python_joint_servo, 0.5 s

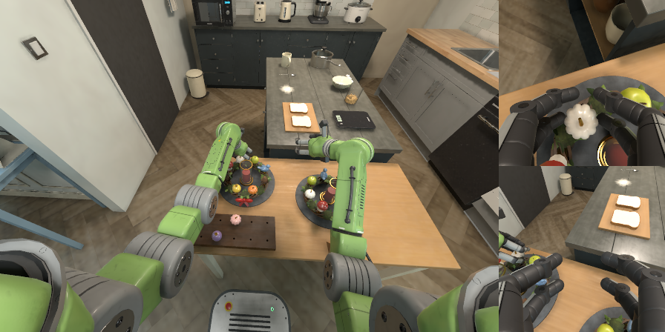R joints 10 -21 78 61 49 -82 86, 657 -194 1087, 77 28 -58, 34 -94 0, 45, tips 18 -30 146, 18 31 146, -18 32 147, -18 -31 146. L joints -9 36 21 38 29 -84 102, 744 74 907, 40 -14 -91, -34 -94 0, 15, tips 18 20 144, 18 -11 143, -18 -28 147, -18 27 147. Torso joints 752. Base. Head 3 50. Camera 111 3 1593, 63 3 -77, 5 -100 0
right.servo_j([0.172, -0.364, 1.366, 1.064, 0.862, -1.439, 1.499])
right.gripper.move(0.045)
right.move_thumb(0.018, -0.030, 0.146)
right.move_index(0.018, 0.031, 0.146)
right.move_middle(-0.018, 0.032, 0.147)
right.move_ring(-0.018, -0.031, 0.146)
left.servo_j([-0.154, 0.631, 0.374, 0.665, 0.509, -1.472, 1.788])
left.gripper.move(0.015)
left.move_thumb(0.018, 0.020, 0.144)
left.move_index(0.018, -0.011, 0.143)
left.move_middle(-0.018, -0.028, 0.147)
left.move_ring(-0.018, 0.027, 0.147)
torso.move(0.752)
base.move(0.000, 0.000, 0.000)
head.move(0.050, 0.881)

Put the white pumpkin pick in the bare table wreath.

right.gripper.move(0.046)
right.move_thumb(0.018, -0.031, 0.146)
left.servo_j([-0.155, 0.630, 0.370, 0.664, 0.506, -1.464, 1.786])
left.gripper.move(0.032)
left.move_thumb(0.018, 0.029, 0.146)
left.move_index(0.018, -0.025, 0.146)
left.move_middle(-0.018, -0.025, 0.146)
left.move_ring(-0.018, 0.025, 0.146)
